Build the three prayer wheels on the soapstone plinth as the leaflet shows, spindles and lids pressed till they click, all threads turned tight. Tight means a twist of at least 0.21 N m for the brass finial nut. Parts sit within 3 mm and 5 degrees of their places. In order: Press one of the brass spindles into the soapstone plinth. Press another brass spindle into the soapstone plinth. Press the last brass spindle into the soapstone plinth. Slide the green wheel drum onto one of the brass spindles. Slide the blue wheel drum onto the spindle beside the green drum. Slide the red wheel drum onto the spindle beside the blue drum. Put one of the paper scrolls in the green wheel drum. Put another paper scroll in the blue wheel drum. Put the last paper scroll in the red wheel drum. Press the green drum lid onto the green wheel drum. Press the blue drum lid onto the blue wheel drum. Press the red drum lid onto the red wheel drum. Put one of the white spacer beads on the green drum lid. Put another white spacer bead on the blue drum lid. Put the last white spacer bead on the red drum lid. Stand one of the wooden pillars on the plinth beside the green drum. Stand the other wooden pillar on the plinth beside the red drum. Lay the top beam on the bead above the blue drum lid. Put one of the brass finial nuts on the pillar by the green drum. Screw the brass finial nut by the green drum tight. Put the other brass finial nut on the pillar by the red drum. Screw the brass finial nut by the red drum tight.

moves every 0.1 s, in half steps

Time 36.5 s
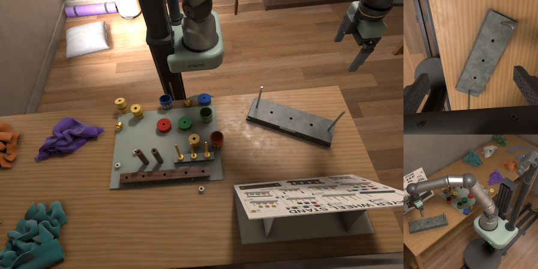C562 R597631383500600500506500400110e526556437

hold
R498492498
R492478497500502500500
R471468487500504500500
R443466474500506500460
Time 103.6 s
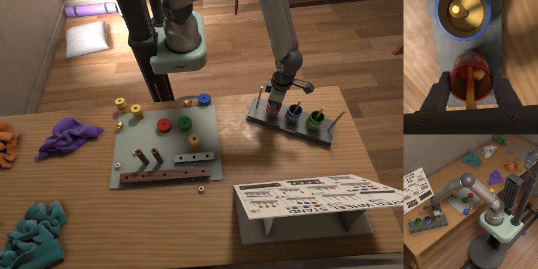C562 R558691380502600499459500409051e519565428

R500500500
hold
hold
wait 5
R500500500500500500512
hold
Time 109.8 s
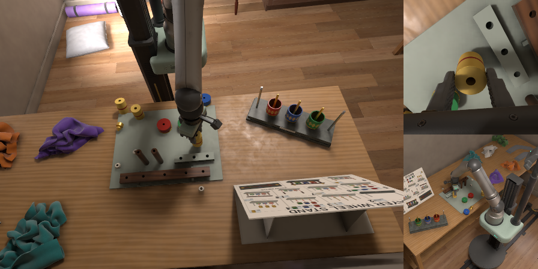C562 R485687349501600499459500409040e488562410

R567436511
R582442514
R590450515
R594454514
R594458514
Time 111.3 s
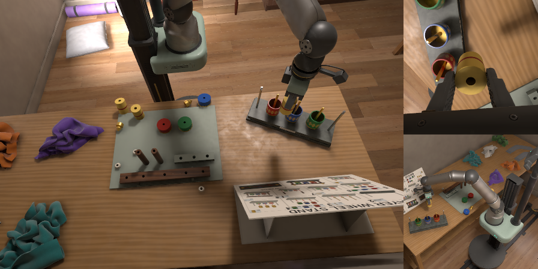C562 R563653360500600500459500409040e513561429

R600476516
R600482516
R600488516
R594506514
R582522512
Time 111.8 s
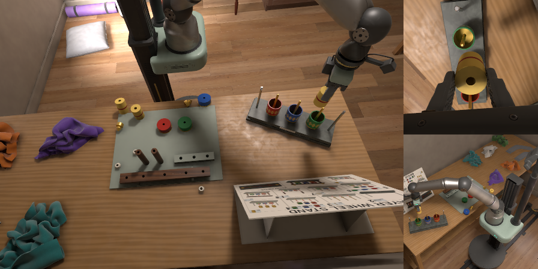C562 R590651364500600500459500409040e526571427

R551530507
R518530502
R502516500
R500506500
hold
R498500500
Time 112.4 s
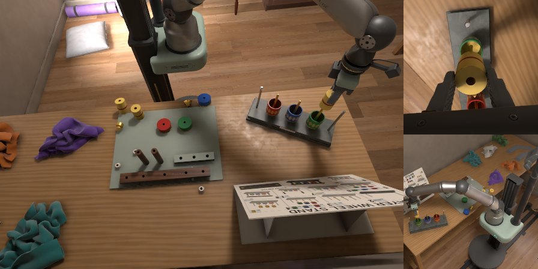C562 R594656364500600500459500409040e531576425

hold
R498508500
R498518500
R500524500
R500522500
R500528498
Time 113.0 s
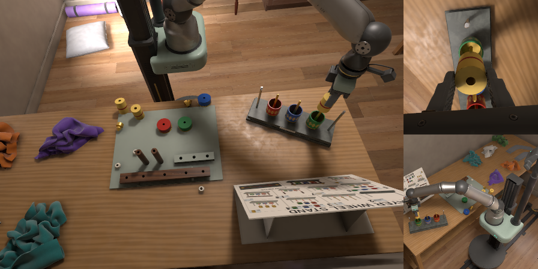C562 R594661364500600500459500409040e531577425

R500536500
R500548500
R500556500
R500562498
R500560500
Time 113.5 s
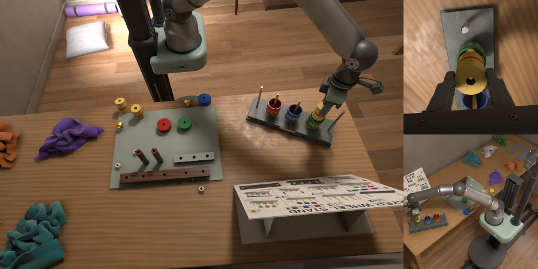C562 R594675364500600500459500409040e534582423

R500552500
R500540500500500498500
R500528500
R500518500
hold
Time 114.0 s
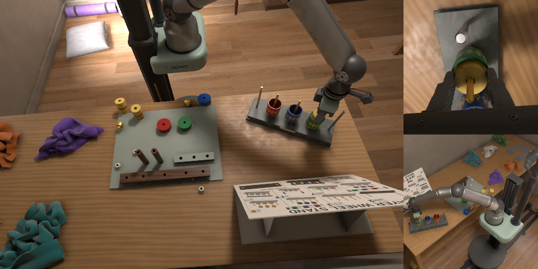C562 R594685364501600500459500409040e536585421

hold
R500504502500500500512
hold
hold
hold
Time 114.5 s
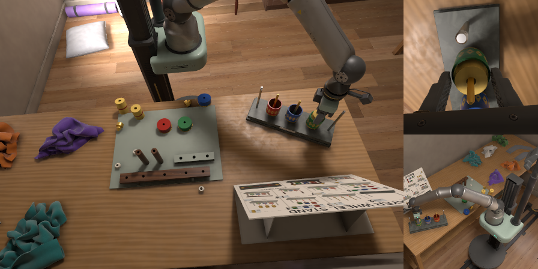C562 R594685364501600499459500409052e536585421

R500498500
R500486500e503496510
R498468500e497488512
R486442501
R466426501
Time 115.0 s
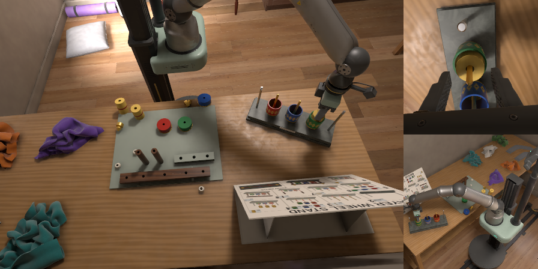C562 R592676364501600499459500409052e534582424

R440428506
R418442508
R402460508500500502500
R397474511500500502503
R397484511
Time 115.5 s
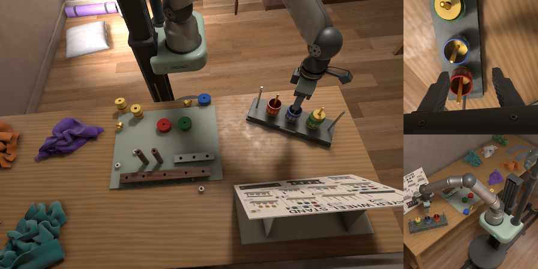C562 R568664367501600499459500409055e519565430

R395488511
R393494511
R393498511
R392500509
R394504509
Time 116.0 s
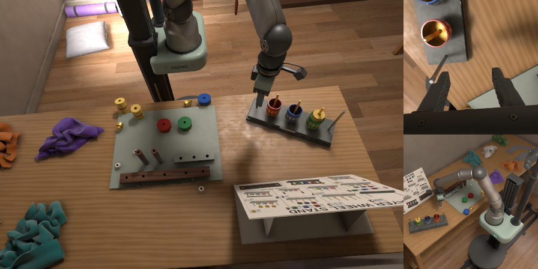C562 R538663371501600499459500409055e502554436

R395506511
R393508511
R395508511
R395510511
R395510511
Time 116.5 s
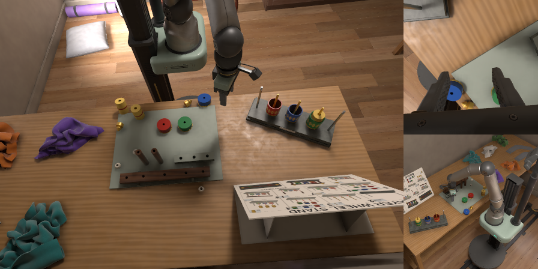C562 R509665375501600499459500409055e488548440

R395510511
R395512511
R394512509500500502500
R392512509
R395512511
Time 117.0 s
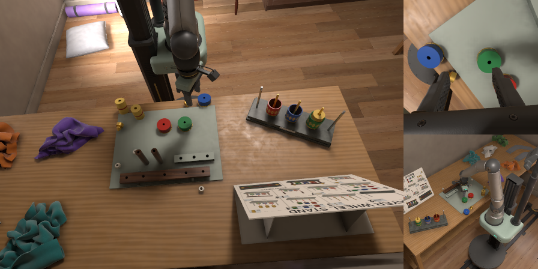C562 R480668378501600499459500409055e479546443

R395514511
R395516511
R395518511
R397518511
R396520509
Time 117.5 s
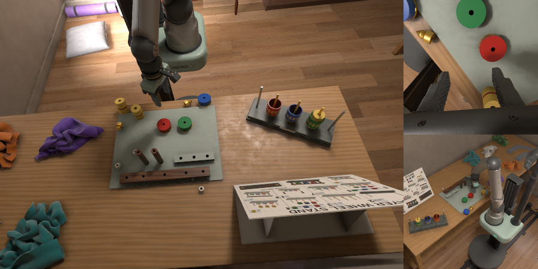C562 R451673382501600499459500409055e473547439

R396522509
R397528511
R399534510
R410542507
R426548508
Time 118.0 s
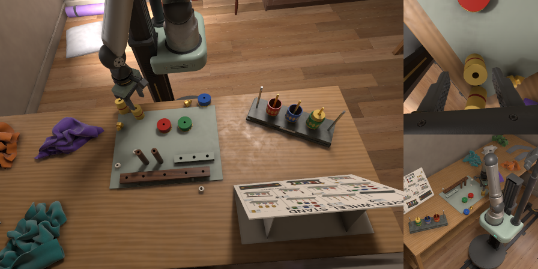C562 R425683385501600500459500409055e465551425

R456546505500500502500
R484536502
R498518500
hold
hold
hold
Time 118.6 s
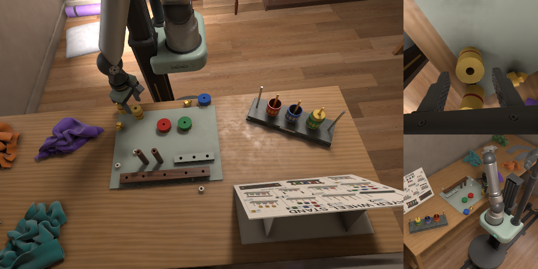C562 R421689385500600500459500409055e460555418

R502508500
R502516500
R502520500
R502520500
R502520500
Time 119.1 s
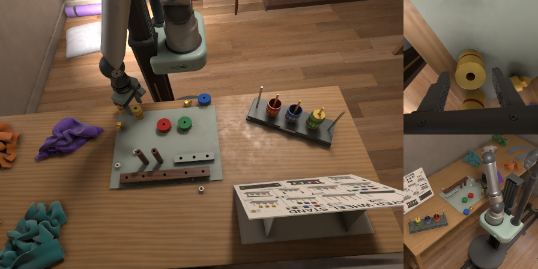C562 R421693385500600500459500409055e459557415

R500518500
hold
R500502500
hold
R500500500500500500479
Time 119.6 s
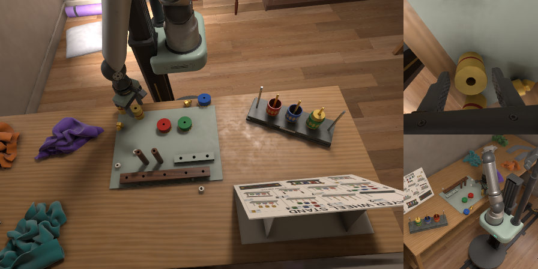C562 R421695385500600500459500409055e458558413

hold
hold
hold
hold
R500500500500500500493
R500500500500500500504
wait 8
R500486500
R506468499
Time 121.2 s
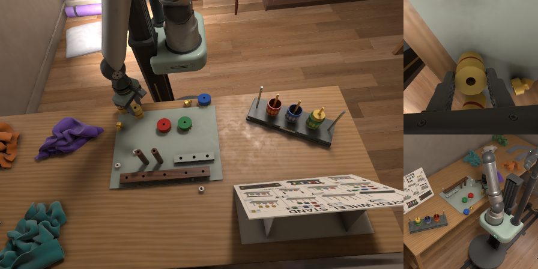C562 R421693385500600500459500409040e458558414

R530452497
R556442496
R578442496
R592450495
R598458494
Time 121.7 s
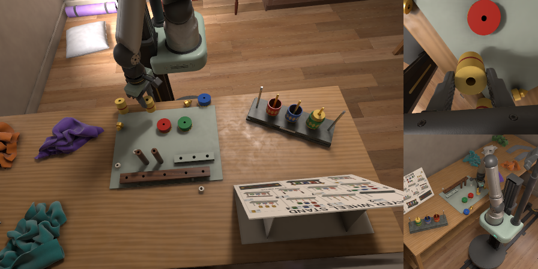C562 R440679384500600499459499409040e470550430

R600462494
R602466494
R602468494
R602470494
R604470493
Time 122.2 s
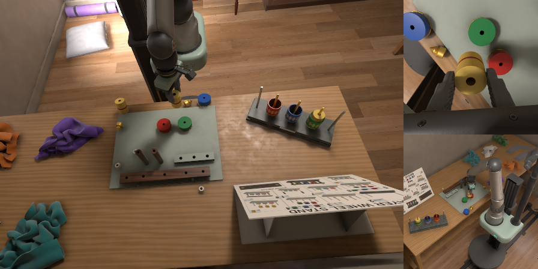C562 R468669381500600500459499409040e475546443

R604472493
R602472494
R604474493
R604474493
R604476493
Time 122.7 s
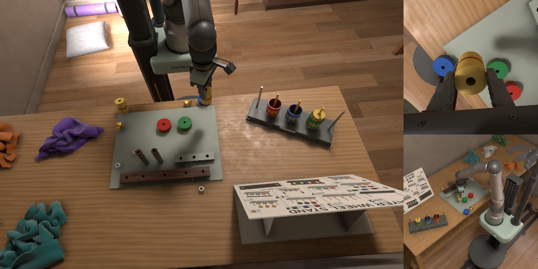C562 R497662379499600500459499409040e479545447

R604474493
R604476493
R604476493
R604476493
R604478493
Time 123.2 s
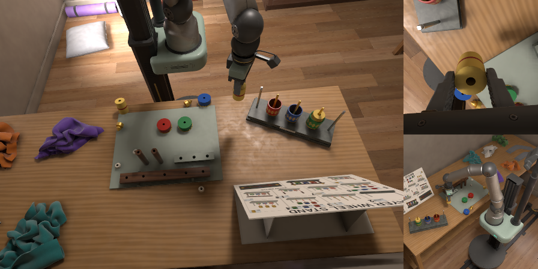C562 R525655376500600500459500409040e489547444

R606480493
R606480493
R606482493
R606486493
R606490493
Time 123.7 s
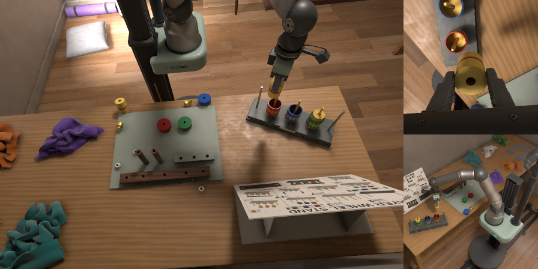C562 R554651374499600500459500409040e503553439

R606496493
R600510494
R586522493
R554528496
R522530500
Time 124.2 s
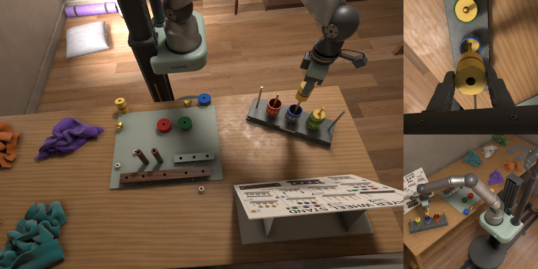C562 R576655372500600500459500409040e518562434

R502518500
hold
hold
hold
R502510500
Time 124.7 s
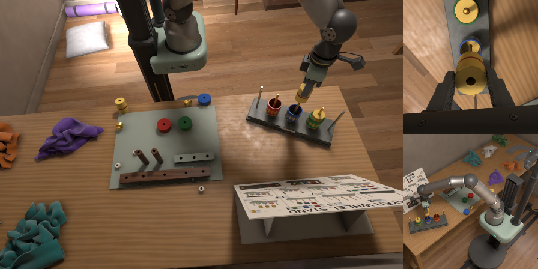C562 R576657372500600500459500409040e519563433

R502518500
R500522500
R500522500
R500528500
R500538500
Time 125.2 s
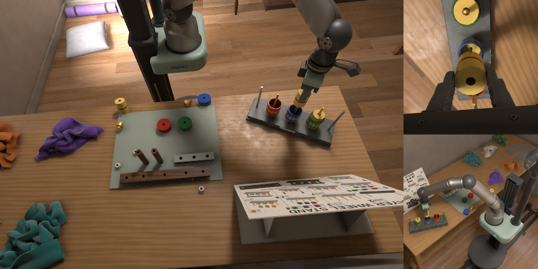C562 R576664372500600500459500409040e521565432

R500548500
R500556500
R500562500
R500560500
R500552500
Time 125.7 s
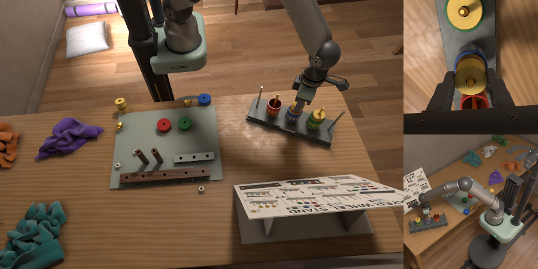C562 R576680372500600500459500409040e525570429

R500540500
R500528500
R500518500
R500508500
R500504500
hold
hold
R500500500
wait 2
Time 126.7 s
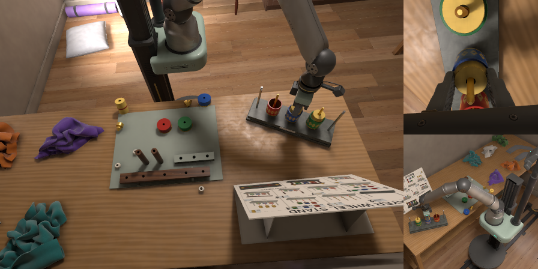C562 R576685372500600500459500409040e527573427

hold
R500500500500500500512
hold
hold
hold
R500496500
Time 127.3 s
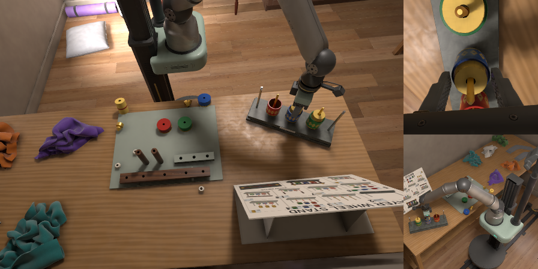C562 R576685372500600500459500409052e527573427

R500484500
R498462498
R490434497498502498500
R473418495496506498500
R449420489496508500500
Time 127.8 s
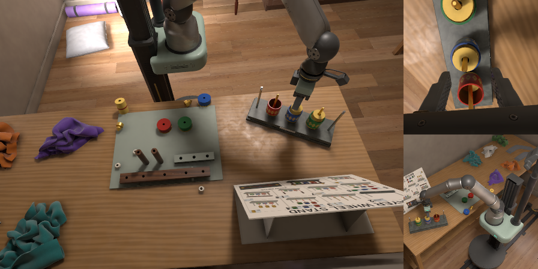C562 R572670371501600497456498410052e522566431

R428434483498508500503
R411454479496510498500
R401474478494510499500
R397490476496510498500
R395500477496510498500
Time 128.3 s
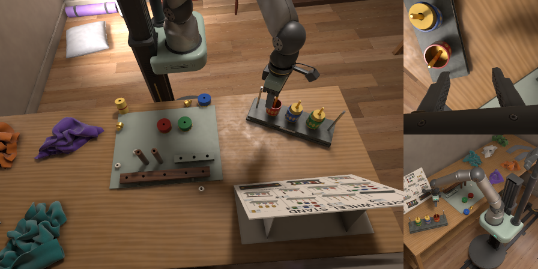C562 R546661366502600493448495415055e506555435

R395506477496510498500
R397510480496508500500
R396512483498508500500
R394512489498508500500
R393512493496506498500
